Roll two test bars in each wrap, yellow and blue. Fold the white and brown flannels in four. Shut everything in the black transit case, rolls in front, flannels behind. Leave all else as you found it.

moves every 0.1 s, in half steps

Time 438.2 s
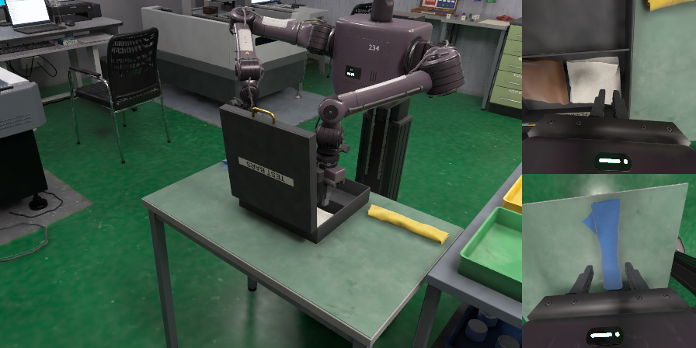C528 R492671615500600500567500574059e485570682 L552673530499600498564500423013e619572524

L540478502503514497500
L532482500501510497500
L521488501502506499500
L511494501
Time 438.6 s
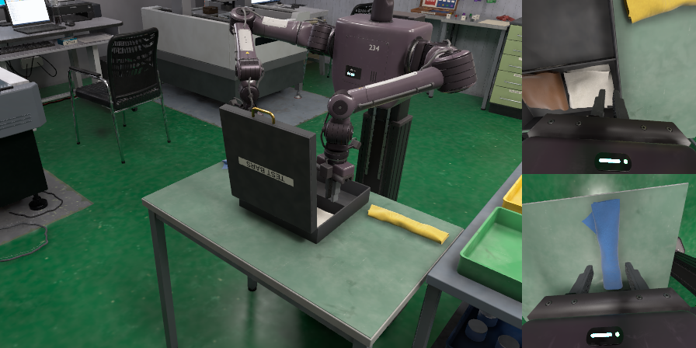C528 R492671615500600500567500574059e485570682 L558670530499600500559500419013e625570523

L504498501500502500500
hold
hold
R503510501 L511498501500504500504
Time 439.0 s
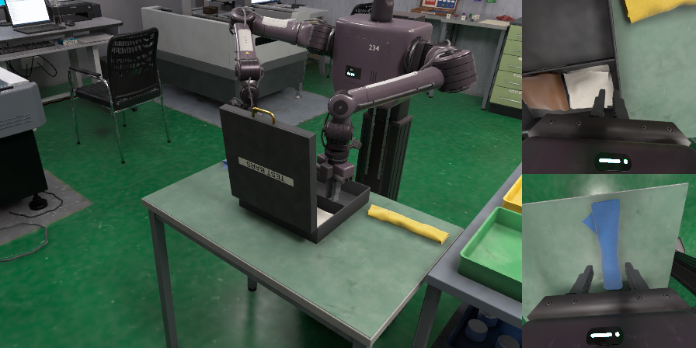C528 R492671615500600500567500574059e485570682 L558670530500600500558500419013e625570523

R503522501 L521498500500510500508
R503528501e495524491 L528498497500514500500
R504530499e495534491 L532500496500518500513
R502534499 L537500497500520500500
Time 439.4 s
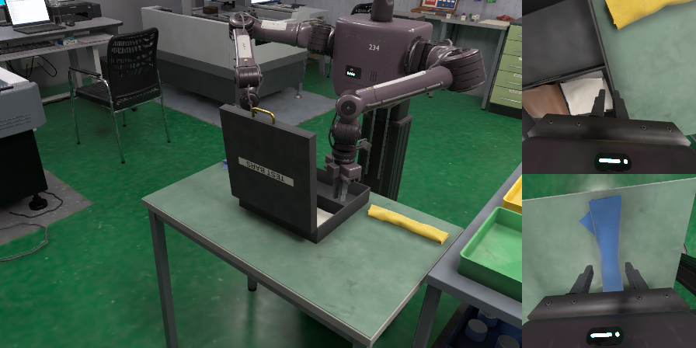C528 R492678615500600500567500574059e484574681 L564670529500600500548500412013e630569522

R502536499 L539500498500522500517
R503534501e497522490 L539498498500522500500
R503530501e498526492 L541498497500522500522
R501526502e498524494 L544498499500524500500
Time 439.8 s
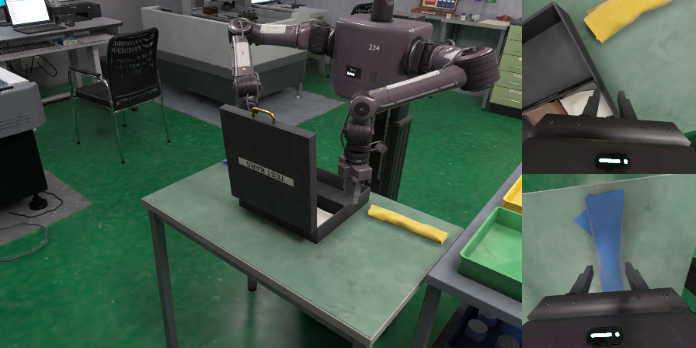C528 R493686615500600500567500574059e484579679 L573670528500600500532500405035e638568521

R501524502e499514490 L542500499500524500508
R503522501 L542500499500524500500
R502518499 L544500499500526500505
R501516502 L548502499500528500500e535494504
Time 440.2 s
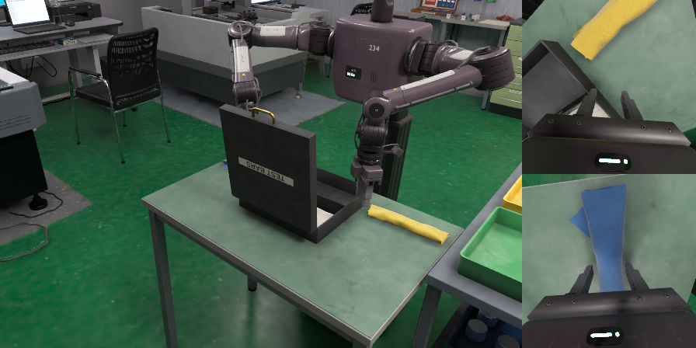C528 R492690615500600500567500574059e484582678 L582670528499600500513500401045e647567522

R501516502 L552504500499528498505e535496504
R503514501 L553502502500530500500e545510504
R503510501 L553504502500530500505e556522505
R503508501 L555508501500530500500
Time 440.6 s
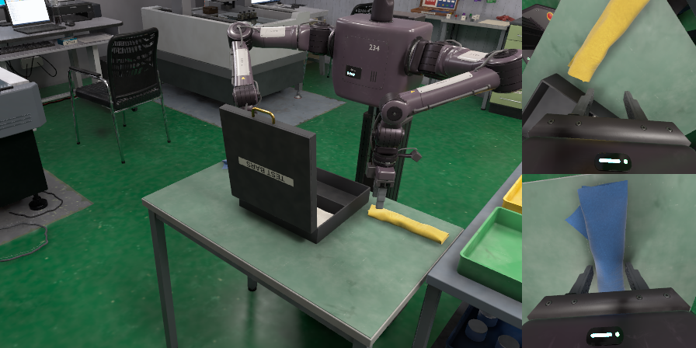C528 R492693615500600500567500574059e484583677 L593671528500600500490500400055e658569523

R502504499 L553508502500532500504
R500502500 L551506502500530500500
L549506503499528498503e546518512
L545508504500528500500e540524514
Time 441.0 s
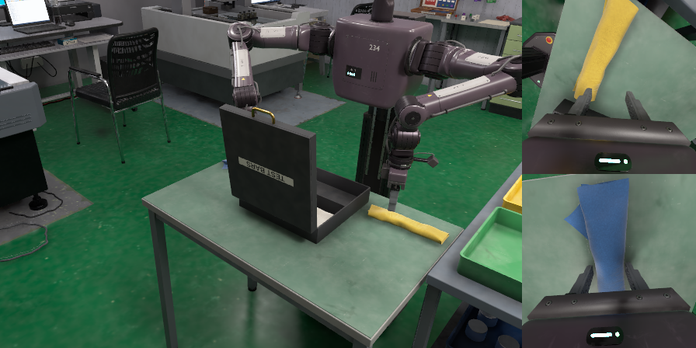C528 R492694615500600500567500574059e484583676 L604673528500600500468500405062e670573526

R501498502500498500495 L540508506500526500500e540522514
L535508505498522501500e532520515
R501498502500500500492 L529508505498518501503
L525508505500516500500
